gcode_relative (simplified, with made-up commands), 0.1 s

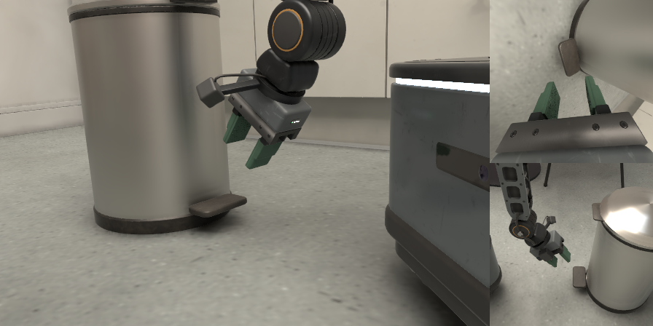R 394 -339 142, 38 -46 -80, 52 -61 60, 44. Camera 442 299 259, -6 -97 -22, -100 8 -5

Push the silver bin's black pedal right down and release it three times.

G91 G1 X-8.9 Y10.8 Z15.4 A-0.1 B-0.1 C0.1 S79.8
